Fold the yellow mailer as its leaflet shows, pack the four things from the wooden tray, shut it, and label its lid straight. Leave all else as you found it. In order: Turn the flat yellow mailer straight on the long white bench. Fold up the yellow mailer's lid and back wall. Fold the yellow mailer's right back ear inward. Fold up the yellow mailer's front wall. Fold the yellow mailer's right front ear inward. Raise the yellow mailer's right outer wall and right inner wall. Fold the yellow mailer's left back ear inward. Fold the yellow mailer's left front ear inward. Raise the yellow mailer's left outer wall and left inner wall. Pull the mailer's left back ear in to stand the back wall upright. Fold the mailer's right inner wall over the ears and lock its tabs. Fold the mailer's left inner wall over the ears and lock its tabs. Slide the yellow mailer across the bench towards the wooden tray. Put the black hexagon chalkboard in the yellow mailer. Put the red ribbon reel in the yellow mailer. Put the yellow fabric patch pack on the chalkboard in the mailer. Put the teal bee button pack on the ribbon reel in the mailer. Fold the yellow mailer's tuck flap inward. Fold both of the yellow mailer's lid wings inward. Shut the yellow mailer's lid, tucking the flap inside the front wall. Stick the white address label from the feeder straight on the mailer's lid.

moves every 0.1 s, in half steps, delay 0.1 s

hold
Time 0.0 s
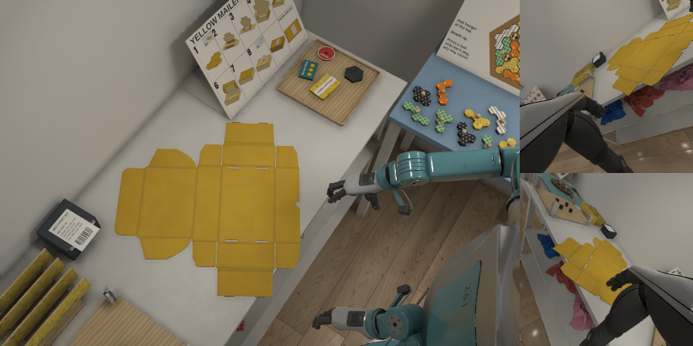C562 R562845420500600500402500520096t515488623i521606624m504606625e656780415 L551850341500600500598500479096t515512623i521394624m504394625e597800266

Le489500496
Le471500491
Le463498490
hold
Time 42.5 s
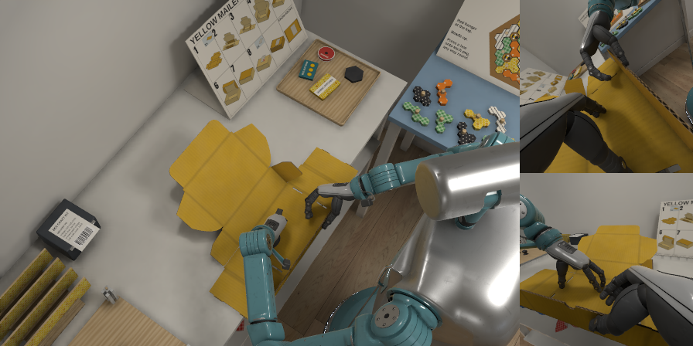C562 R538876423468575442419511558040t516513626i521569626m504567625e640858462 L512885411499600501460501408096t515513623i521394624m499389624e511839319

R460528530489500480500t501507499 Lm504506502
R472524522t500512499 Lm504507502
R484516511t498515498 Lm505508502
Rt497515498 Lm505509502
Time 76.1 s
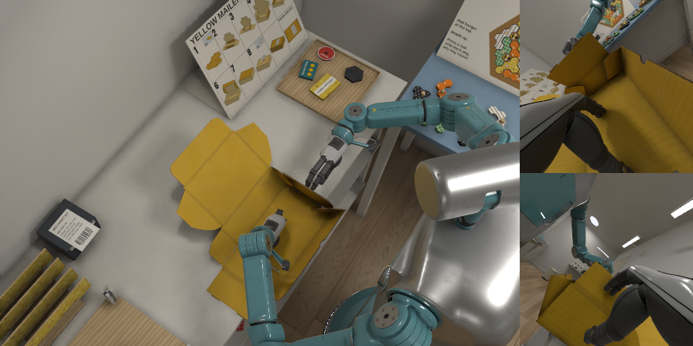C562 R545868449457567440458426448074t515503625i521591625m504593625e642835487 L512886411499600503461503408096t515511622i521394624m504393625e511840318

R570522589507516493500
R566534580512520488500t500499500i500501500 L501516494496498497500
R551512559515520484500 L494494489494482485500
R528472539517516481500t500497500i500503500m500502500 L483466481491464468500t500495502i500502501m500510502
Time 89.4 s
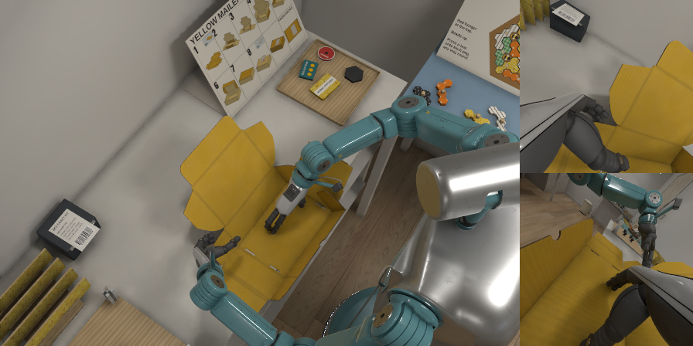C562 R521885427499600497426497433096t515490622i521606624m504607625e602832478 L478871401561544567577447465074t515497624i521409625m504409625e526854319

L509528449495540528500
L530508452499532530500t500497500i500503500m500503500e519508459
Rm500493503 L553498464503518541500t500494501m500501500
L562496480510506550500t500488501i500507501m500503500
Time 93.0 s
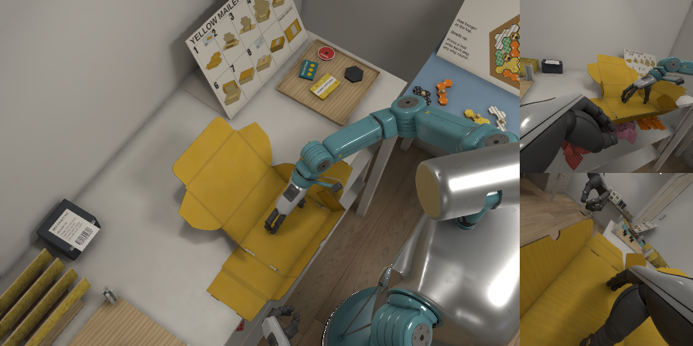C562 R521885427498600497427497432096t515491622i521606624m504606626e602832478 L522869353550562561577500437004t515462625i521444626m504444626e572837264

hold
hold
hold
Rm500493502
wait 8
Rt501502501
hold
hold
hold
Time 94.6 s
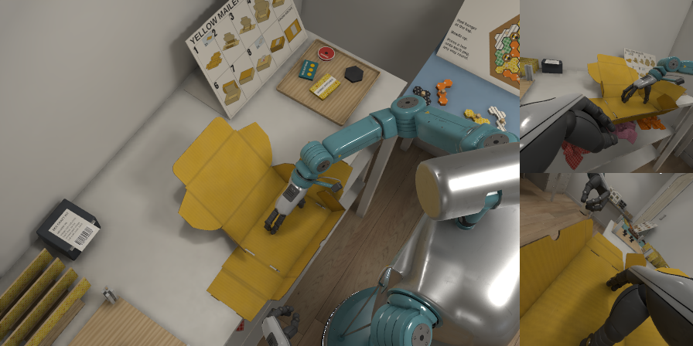C562 R521885427499600497426497432096t516491623i521606624m504606625e601832478 L522869353550562561577500437004t515462625i521444626m504444626e572837264

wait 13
Rt502502500
hold
hold
hold
hold
hold
hold
Rm499493503
hold
Rt501502500
hold
hold
hold
L501520506
L506540511
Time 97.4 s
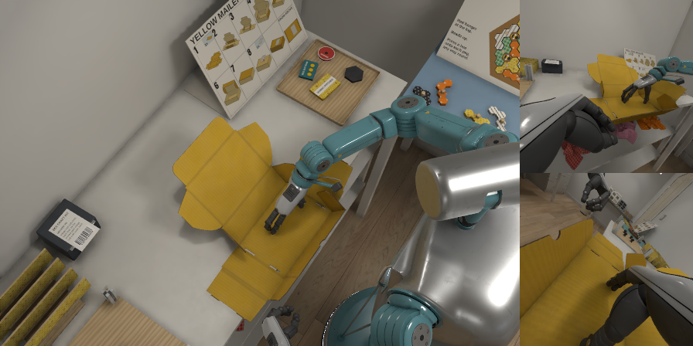C562 R521885427499600497427497432096t516491622i521606624m504607625e602832478 L522869353550562561577500437004t515462625i521444626m504444626e572837264

L511556516
L511564520
L509560528
L502544535t500502500i500498500m500498500
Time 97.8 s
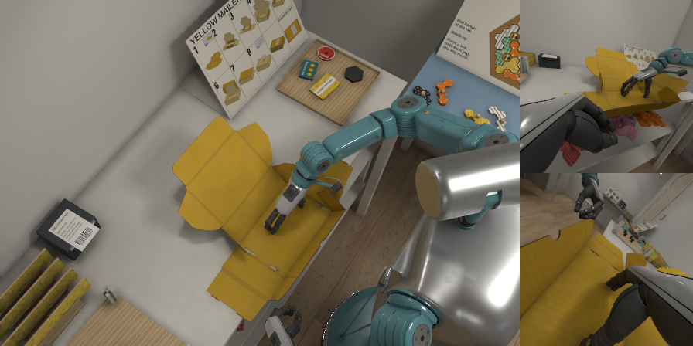C562 R521885427499600497427497432096t516491622i521606624m504607625e602832478 L525881357550561561577500437004t515462625i521444626m504444626e574843269

Rm500493503 L480512533500496498500t500505500i500495500m500495500
L457484529502492498500t500502500i500498500m500498500
L447468527502490498500t500506500i500494500m500494500
L450468530503490496500t500502500i500498500m500498500
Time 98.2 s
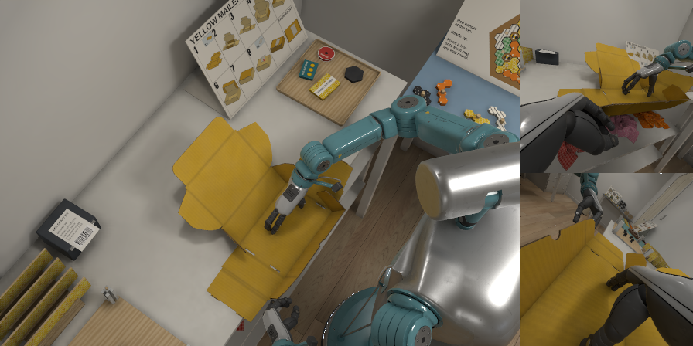C562 R521885427499600497427497432096t516491622i521606624m504607625e602832478 L520882364548560563580500439010t515466625i521441626m504440625e568846272

L468474533502488498500t500507500i500491500m500493500
L486480534502488500500t500502500i500496500m500499500
Rm500492503 L500486535500486500500t500506500i500490500m500494500
L506490537502486502500t500502500i500495500m500499500
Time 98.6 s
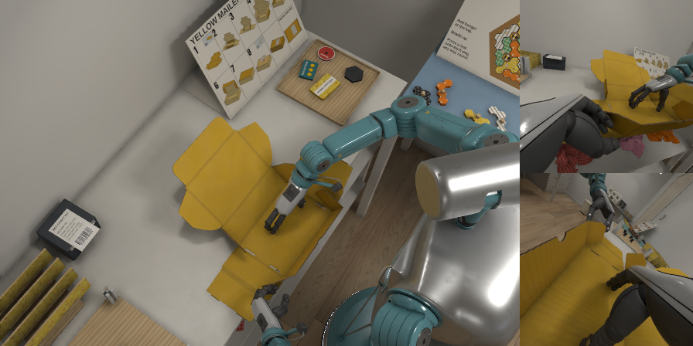C562 R521885427499600497427497432096t516491622i521606624m504607625e602832478 L515877370544559567584500445021t515471625i521435625m504435625e565848274

L513498541517482519500t500507500i500490499m500493500
L517506543530478538500t500502500i500495500m500498500
L515512543526478537500t500507500i501490500m500493500
L511514544515484521500t500503500i501495500m500498500e553524546
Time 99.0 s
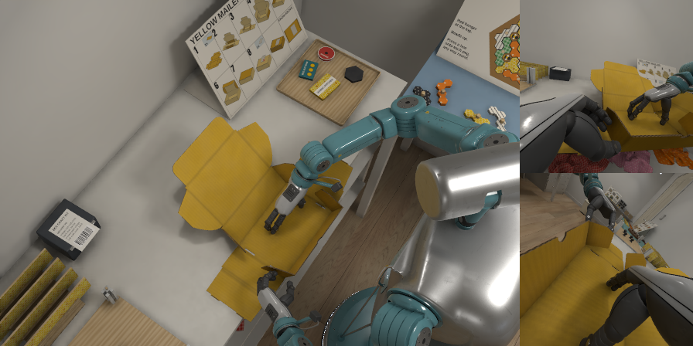C562 R521885427499600497426497432096t516491622i521606624m504607625e602832478 L517876379523554581589521460032t515476625i521427625m504430626e579854281

L506510548495496493500t501508500i501490500m500493500e533538570
L502506547478506472500t502500500i500499500m500500499e506544582
L504504535480510474500t501496499i500498500
L512504522490512488500t501485498i499508500m500506499
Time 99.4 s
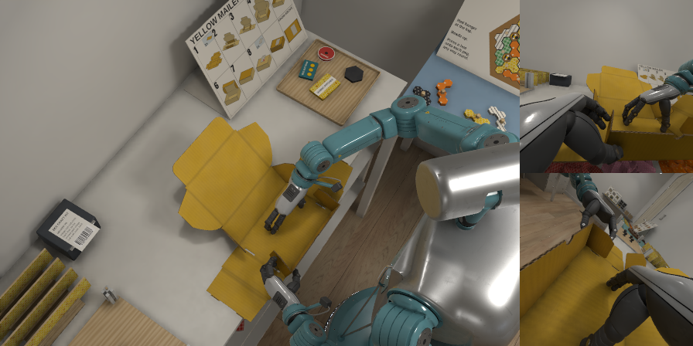C562 R521885427499600497426497432096t516491622i521606624m504606625e602832477 L519877389526557578591514460046t514483625i521419625m504426625e582861295

L516504513496510497500t503472493i499517498m500509498
Rm499492503 L512504510498508500500t505462486i499526494m500513496
Lt505465485i500525493m500511496
L495498503t504482493i500510497m500504499
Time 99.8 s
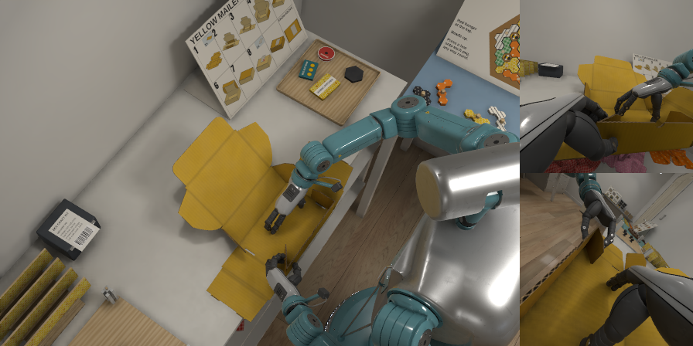C562 R521885427499600497426497432096t516492622i521606624m503607625e601832477 L523878391533559574588510453008t514461620i520439622m504438622e580861294

L486496500502496500500t502501501i500494502m500496502
L477496492502490500500t501506502i500493502m500496502
Rm502491503 L468494476506484501500t501505501i500492502m500496501
L465494456510478500500t500499500i500498501m500500501
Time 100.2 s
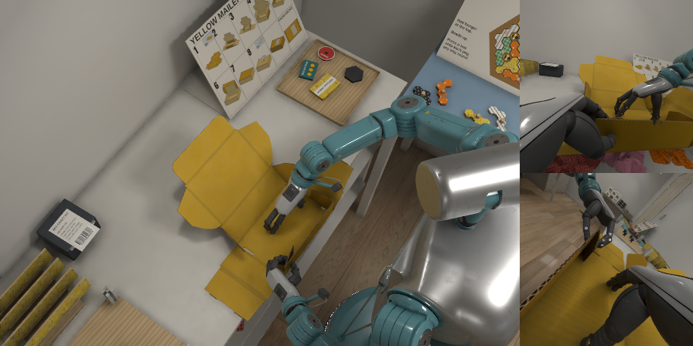C562 R521885427499600497426497432096t516492622i521606624m503607625e601832477 L521878389529558576590510457016t514466622i521434623m504436623e582860294

L466488423521474493500t500497500
Rt500501500 L471486398532470489500t501504502i501498501m500497502e545454437
Rm502491503 L470502389537468488500t501508503i501500502e559462465
L469520393537468488500t501505502i500497501m500499501
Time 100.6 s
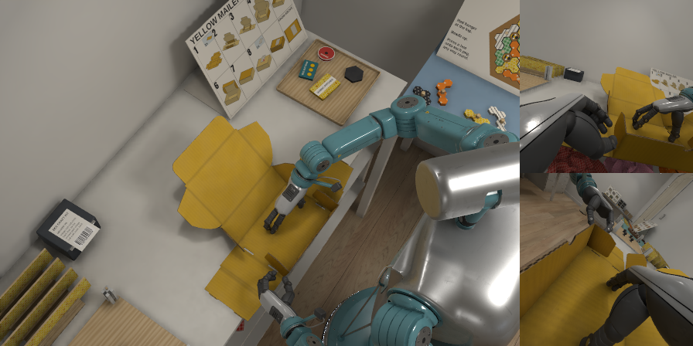C562 R521885427499600497426497433096t516492622i521606624m503607625e601832478 L515875376518545587596511474017t514466622i521433624m504436624e587854285

L482546402539466488500t500497501i500504501m500504501e564500541
Rm502490503 L501574409542464489500i500506500e560510563
L503594434540466489500t500494500m500505500e535526583
L492600462536470490500t500495500i500507500m500506500e500538585
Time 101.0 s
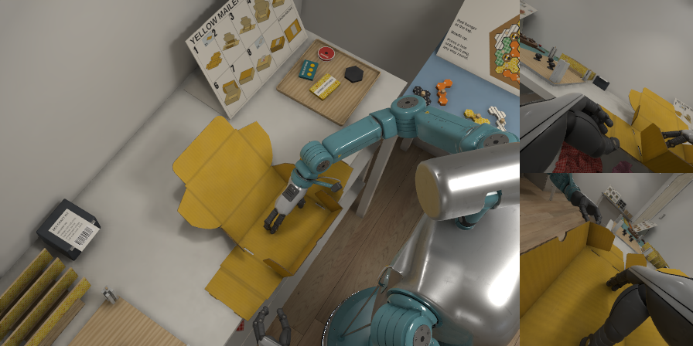C562 R521885427499600497426497433096t516492622i521606624m504607625e601832477 L511885353495514599600505504016t515468625i521436626m504437626e602855296

Rt499501500 L490574488524480492500t500495500i500506500m500506500e484530558
Rm503490503 L494534499t500498500m500502500e490512523
Lt501491497i499507497m500503498e498502502
L498502502500500500500t500499500i500502500m500501500
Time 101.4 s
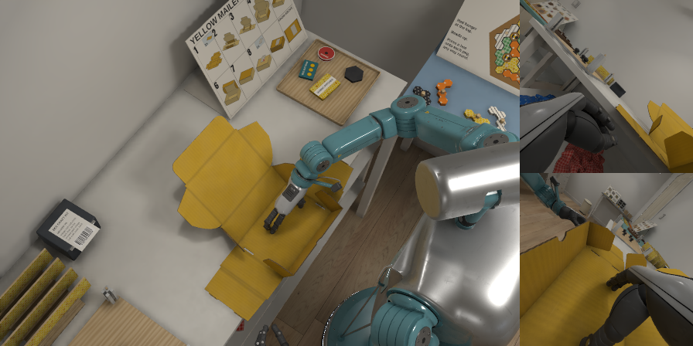C562 R521885427499600497426497433096t516492622i521606624m504607625e602832477 L509896350484500599599500516005t515463625i521442626m504443626e600859304

Lm500501500
Rm502489503
L498500500
hold
hold
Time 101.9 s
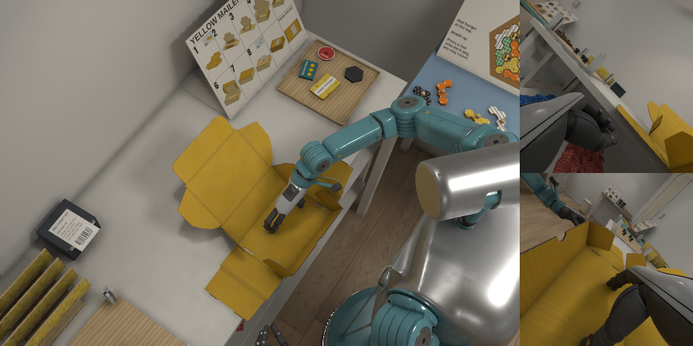C562 R521885427498600497426497433096t516491622i521606624m504606625e602832478 L509896350484500599599500516003t515462625i521444626m504444625e600859304

hold
hold
hold
hold
hold
hold
hold
Rm503488503
hold
hold
hold
hold
hold
hold
Rt498501500m502488503
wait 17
Rt498502501m502488504 L495502503
L486502508
L475502516
Rm502488503 L466502523
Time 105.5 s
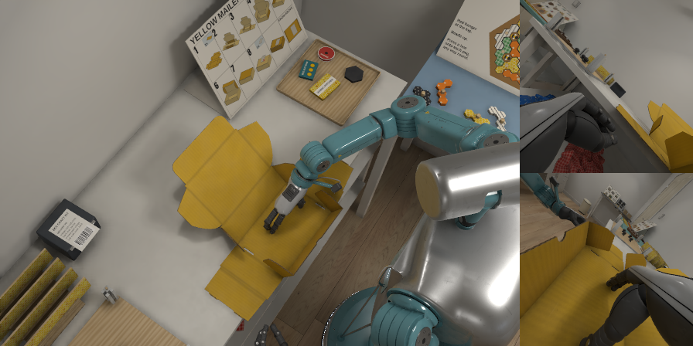C562 R521885427498600497426497433096t516491622i521606624m504606626e602832478 L508896350484500599599500516003t515462625i521444626m504444625e599859304

L459502526498502500500
L459502526
L466498523500502500500
Rm502488502 L479482515
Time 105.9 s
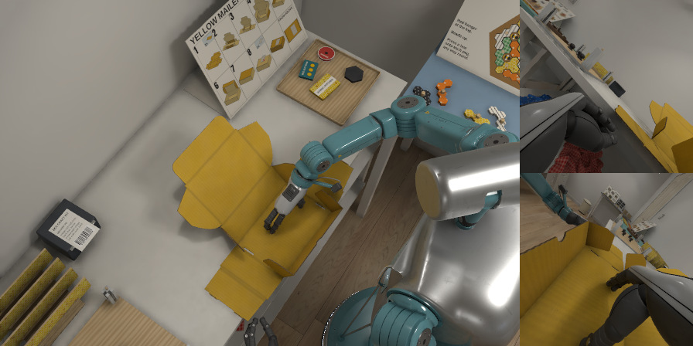C562 R521885427498600497426497433096t516491622i521606624m504606626e602832478 L500896356485501599599500515003t515462625i521444626m504444625e591862306

L493462507
Rm502489502 L501442504e520482465
Rt498502500 L500432510497502504500t500502499i500498499m500498500e515482462
L493442519494512525500t500503499i500497499m500497500
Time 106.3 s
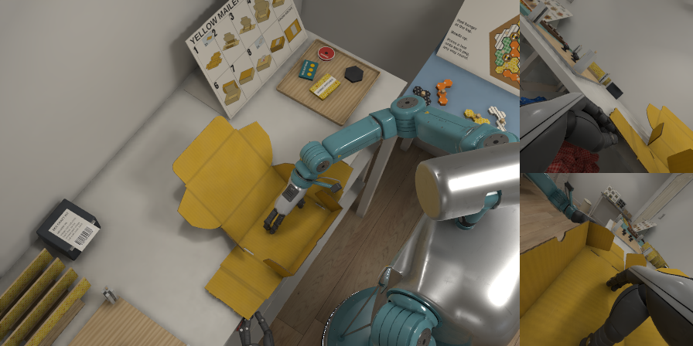C562 R521885427499600497426497433096t516491622i521606624m504606625e601832477 L499887357485501599599500515003t515462625i521444626m504444625e594860300

L483458526488524549500t500502500m500498500
L479472529484528560500t500505500i500493500m500495500
L481478527481528564500m500496500
Rt498502500m503489503 L483480526479528563500t500508500i500489500m500492500
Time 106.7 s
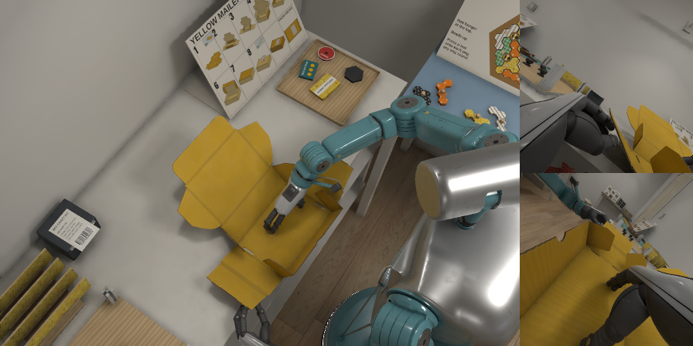C562 R521885427499600497426497433096t516491622i521606624m504606625e601832477 L497878362500508600594535497011t515466624i521440624m504440625e582864302

L482480523477528563500t500504500i500493501m500497500
L484482522476528561500t500507500i500488501m500493500
L486480520474530560500t500504500i500492501m500497500e426494479
L489478518472530558500t500508500i500487500m500492500e427488475
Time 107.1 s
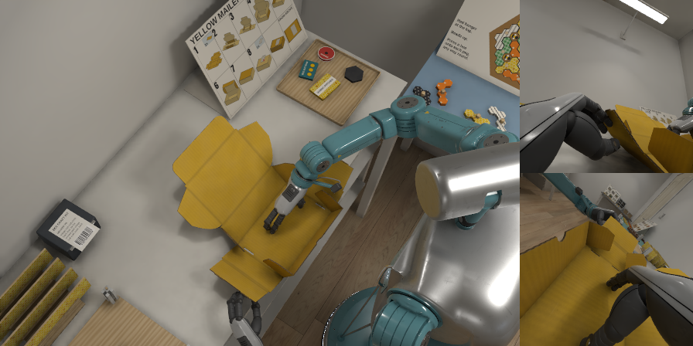C562 R521885427499600497426497433096t516491622i521606624m504606625e601832477 L494875367512528595565570471027t515473624i521430625m504433625e567864301

Rm503488503 L489478518472532558500t500504500i500493500m500497500e429484478
L491478519472534556500t500508500i500490499m500493500
L491478519473538554500t500504500i500495500m500496500
L493478519473540554500t500508500i500490499m500492500
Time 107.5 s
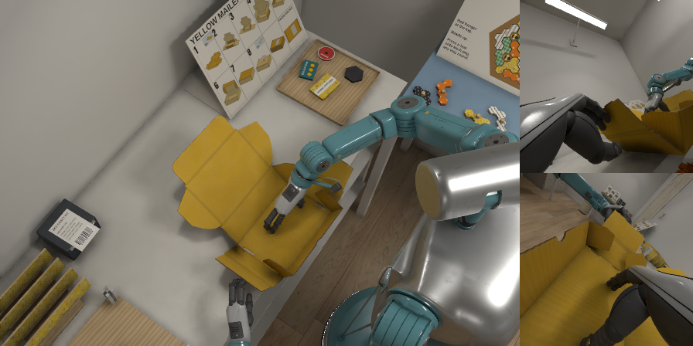C562 R521885427499600497426497433096t516491622i521606624m504606625e601832477 L493871370517553583522580445042t515480624i521420625m504426625e551860297

L494480521475540551500t500504500i500495500m500496500
L503480533486542532500t500508500i501491500m500493500
L512480547496544511500t500503500i501497500m500497500
L523484559500542500500t500508500i501492500m500493500
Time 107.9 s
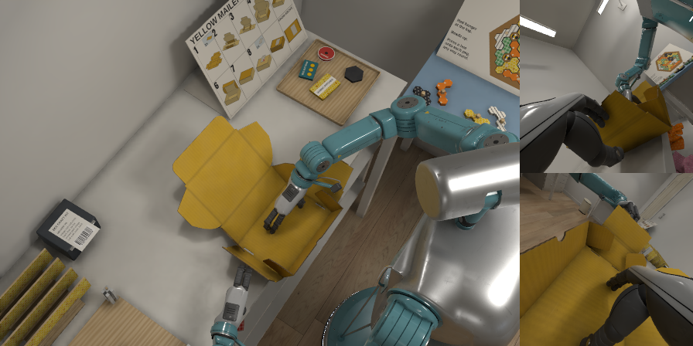C562 R521885427499600497426497433096t516491622i521606624m504606625e601832477 L493867375521569569479573435057t515487624i521412625m504419625e536855300

L529490566503536496500t500509500i501490499m500491500
L533498567503528496500i500490500
Rm502488504 L532504562502524498500
L526510553500518498500
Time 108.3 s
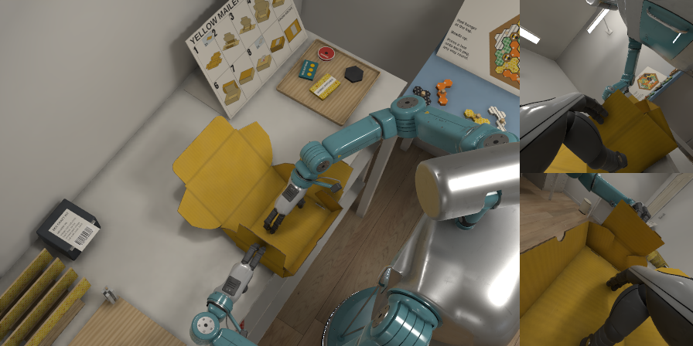C562 R521885427499600497426497433096t516491622i521606624m504606625e601832477 L500865388539567563465574443074t515496624i521403625m504410625e529855312

L520510540500514500500i501500500
L510506522i500502500
Rm502488503 L499504504498500500500i500503500
L484502475496488501500i500505500
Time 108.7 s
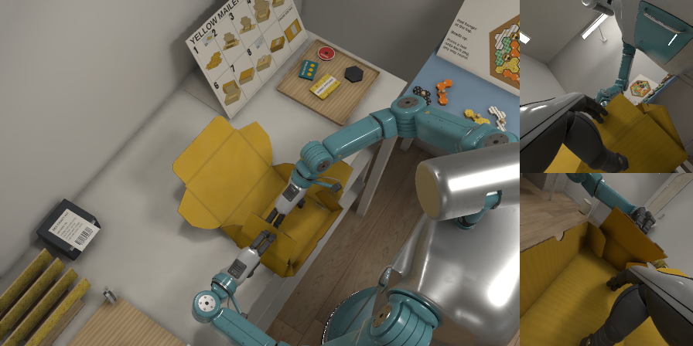C562 R521885427498600497426497433096t516492622i521606624m504606626e602832478 L504866394544567560460574446075t515497624i521404625m504411625e528855316

L468498448493478503500m500499500
L455496421491466507500i500504501
L445500404486460508500i500503501
Rm502488502 L444520401485462508500
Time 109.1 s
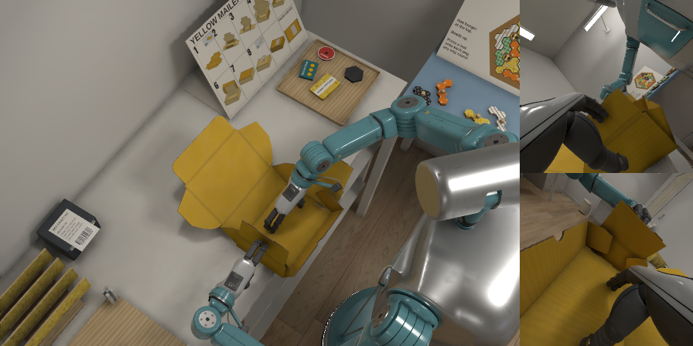C562 R521885427498600497426497433096t516492622i521606624m504606626e602832478 L497865382530572563469570435073t515497624i521409625m504409625e533854301

L446534410483470507500t500498500e517480436
L456510436480486511500t500499500i500501500m500502500
L467470466477502514500t500496500i500502499m500503500
L482424501477518518500t500495500i500501500m500501500
